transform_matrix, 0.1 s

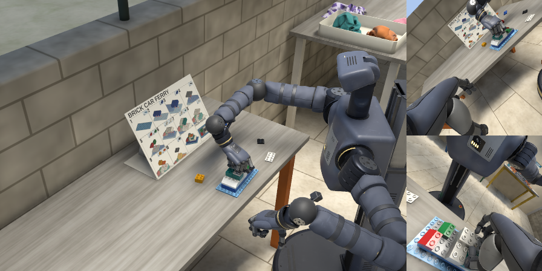R 445 -2 67, -2 -2 -100, -89 46 0, 18, tips 17 24 107, 17 69 108, 6 45 63, -10 42 56, -22 42 51. L 356 420 162, 0 0 -100, -77 64 0, 77, tips 15 -1 124, 24 -93 125, 6 -92 125, -10 -41 66, -21 -40 60. Base. Camera 472 1349 1177, 7 -82 -57, -100 -9 0
right matrix: -0.456 -0.890 -0.016 0.445 -0.889 0.456 -0.024 -0.002 0.029 0.004 -1.000 0.067; gripper: 0.018; thumb: 0.017 0.024 0.107; index: 0.017 0.069 0.108; middle: 0.006 0.045 0.063; ring: -0.010 0.042 0.056; little: -0.022 0.042 0.051
left matrix: -0.642 -0.767 0.002 0.356 -0.767 0.642 0.000 0.420 -0.001 -0.002 -1.000 0.162; gripper: 0.077; thumb: 0.015 -0.001 0.124; index: 0.024 -0.093 0.125; middle: 0.006 -0.092 0.125; ring: -0.010 -0.041 0.066; little: -0.021 -0.040 0.060
base: 0.000 0.000 0.000

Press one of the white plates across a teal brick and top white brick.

right matrix: -0.456 -0.890 -0.017 0.445 -0.890 0.456 -0.020 -0.002 0.025 0.006 -1.000 0.073; gripper: 0.022; thumb: 0.017 0.022 0.107; index: 0.017 0.072 0.108; middle: 0.006 0.044 0.068; ring: -0.010 0.041 0.059; little: -0.022 0.041 0.053
left matrix: -0.642 -0.767 0.002 0.357 -0.767 0.642 0.000 0.419 -0.001 -0.002 -1.000 0.162; gripper: 0.076; ring: -0.010 -0.041 0.065
